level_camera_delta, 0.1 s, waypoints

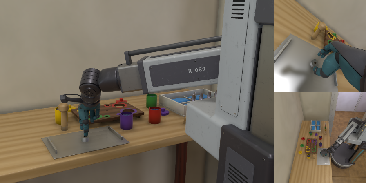R -180 420 1020, -1 100 1, -25 -1 97, 42, tips 15 19 122, 24 76 123, 6 76 123, -9 31 78, -18 32 70. Base. Camera 464, 0 26 97, 100 -2 0

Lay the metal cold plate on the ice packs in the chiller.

R500501496499500500501t500499500i500500500m500500500r501500499l501500500 B500501500
